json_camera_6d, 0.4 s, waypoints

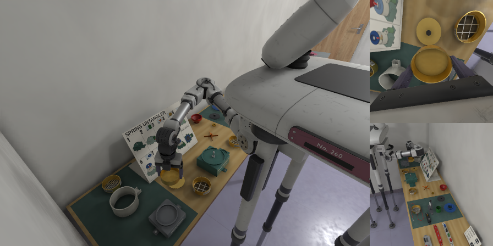R -67 236 843, 3 82 57, 98 8 -16, 91. Base. Camera 814, -4 -82 -57
{"arm": {"position": [-0.067, 0.236, 0.843], "rotation": [0.177, -0.569, 0.803, 0.984, 0.079, -0.161], "gripper": 0.091}, "base": [0.000, 0.000, 0.000]}

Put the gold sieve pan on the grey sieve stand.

{"arm": {"position": [-0.086, 0.312, 0.763], "rotation": [0.178, -0.562, 0.808, 0.984, 0.079, -0.162], "gripper": 0.081}, "base": [0.000, 0.000, 0.000]}
